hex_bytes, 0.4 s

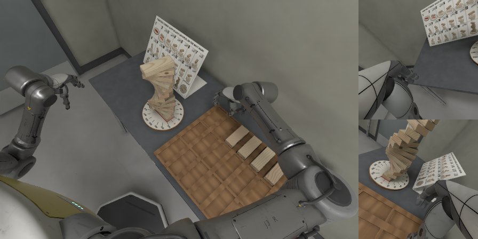R 204 684 470, -1 100 0, -61 0 79, 62, tips 12 12 134, 26 90 136, 7 90 136, -11 43 71. L -458 638 505, 0 100 -1, -11 -1 -99, 104, tips 9 10 133, 25 -112 135, 6 -113 135, -11 -113 131. Base. Camera 1587, 0 86 52, 100 -1 0

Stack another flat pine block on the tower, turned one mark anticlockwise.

6D44E5B888057FF787661800800800800800800800800800800800800800800800800800800000800800800800800800800800800800800800800800800
